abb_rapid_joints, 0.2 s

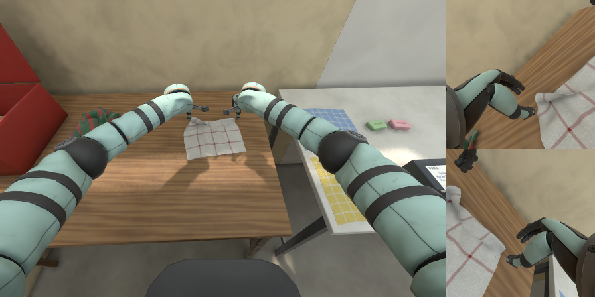R joints 73 19 -58 48 51 -54 58, 707 -54 876, 15 3 -99, 98 16 15, 38, tips 13 14 104, 18 65 105, 3 65 105. L joints 69 27 -55 58 45 -68 78, 703 139 877, 15 2 -99, -98 -14 -15, 40, tips 12 -13 104, 18 -65 105, 3 -65 105. Torso joints 256. Base. Head 0 46. Camera 133 0 1375, 61 0 -79, 0 -100 0
T_ROB_R: MoveAbsJ [73.4,19.5,-58.5,47.9,50.6,-54.0,57.9], vmax, fine, tool0;
T_ROB_R: g_MoveTo 38.3;
T_ROB_R: Set_thumb [13.0,13.8,104.2];
T_ROB_R: Set_index [18.0,64.8,105.4];
T_ROB_R: Set_middle [3.3,64.7,105.5];
T_ROB_L: MoveAbsJ [68.6,27.2,-55.4,57.7,44.8,-68.2,78.4], vmax, fine, tool0;
T_ROB_L: g_MoveTo 39.5;
T_ROB_L: Set_thumb [12.2,-13.0,104.3];
T_ROB_L: Set_index [17.6,-65.3,105.4];
T_ROB_L: Set_middle [3.3,-64.9,105.1];
Set_torso [256.0];
Set_base [0.0,0.0,0.0];
Set_head [0.0,45.8];

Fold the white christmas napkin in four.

T_ROB_R: MoveAbsJ [72.8,21.1,-57.1,54.7,54.8,-65.0,62.8], vmax, fine, tool0;
T_ROB_R: Set_thumb [12.9,13.9,104.2];
T_ROB_R: Set_middle [3.3,64.8,105.5];
T_ROB_L: MoveAbsJ [66.6,29.9,-53.2,66.3,51.9,-77.0,78.9], vmax, fine, tool0;
T_ROB_L: g_MoveTo 39.4;
T_ROB_L: Set_thumb [12.1,-13.1,104.3];
T_ROB_L: Set_index [17.8,-65.4,104.6];
Set_base [0.0,-0.2,0.0];
